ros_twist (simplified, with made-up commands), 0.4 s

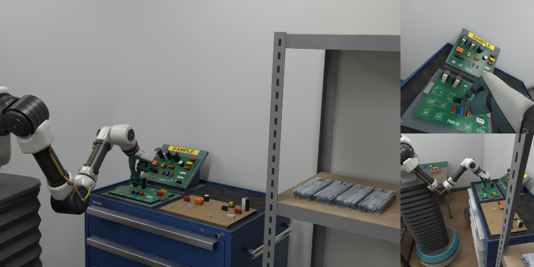R 545 -266 73, 10 15 -98, 93 -36 4, 0, tips 15 39 125, 17 51 126, 7 45 64, -10 43 57, -22 41 52. Base. Camera -1160 -1129 590, 93 33 -18, 34 -94 3

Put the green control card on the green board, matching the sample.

twist: {linear: {x: 0.010, y: 0.125, z: -0.038}, angular: {x: 0.00, y: 0.00, z: 0.00}}
gripper: {position: 0.000}
thumb: {thumb_x: 0.000, thumb_y: 0.000, thumb_z: 0.000}
index: {index_x: 0.000, index_y: 0.000, index_z: 0.000}
middle: {middle_x: 0.000, middle_y: 0.000, middle_z: 0.000}
ring: {ring_x: 0.000, ring_y: 0.000, ring_z: 0.000}
little: {little_x: 0.000, little_y: 0.000, little_z: 0.000}
cmd_vel: {linear: {x: 0.000, y: 0.000}, angular: {z: 0.000}}
